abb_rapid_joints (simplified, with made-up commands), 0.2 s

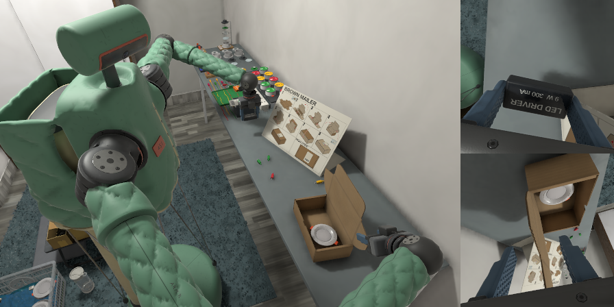R joints 64 53 -67 93 116 -72 -68, 801 -233 209, -11 71 -69, -99 -15 0, 56. L joints 109 101 -128 127 75 -77 -44, 461 576 119, 0 1 -100, 96 28 0, 74. Torso joints 737. Base. Camera 424 -737 989, -5 76 -65, 100 2 -5
T_ROB_R: MoveAbsJ [63.9,52.7,-67.3,93.0,116.4,-71.7,-68.3], v10, fine, tool0;
T_ROB_R: g_MoveTo 55.5;
T_ROB_L: MoveAbsJ [109.1,100.5,-127.8,127.0,74.9,-77.0,-44.4], v10, fine, tool0;
T_ROB_L: g_MoveTo 74.2;
Set_torso [737.3];
Set_base [0.0,0.0,0.0];

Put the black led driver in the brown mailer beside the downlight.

T_ROB_L: MoveAbsJ [107.6,92.9,-128.6,129.3,75.2,-74.1,-35.5], v400, fine, tool0;
T_ROB_L: g_MoveTo 71.3;
Set_base [-0.2,0.0,0.0];
